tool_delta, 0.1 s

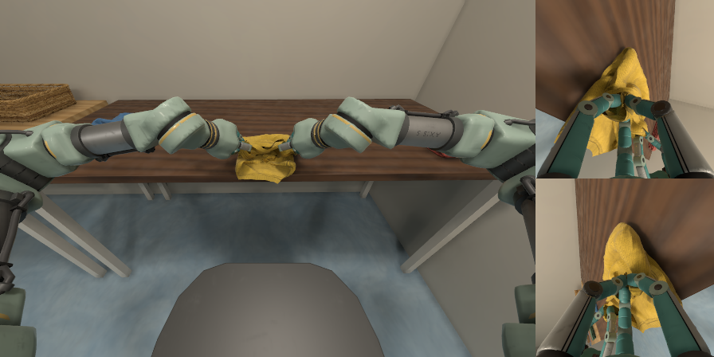R 64 264 466, -35 57 74, -17 74 -65, 1, tips 0 -3 146, 6 6 148, -12 7 144. L -76 265 466, 34 57 74, -17 -74 65, 4, tips 0 8 147, 9 -6 147, -9 -5 146. Base. Head 0 40. Camera 1131, 0 65 76, 100 0 0

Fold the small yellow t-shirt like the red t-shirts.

R501519492498498501543t500531476i462476459m534480470 L499481492502499499539t500467475i464522464m537522465
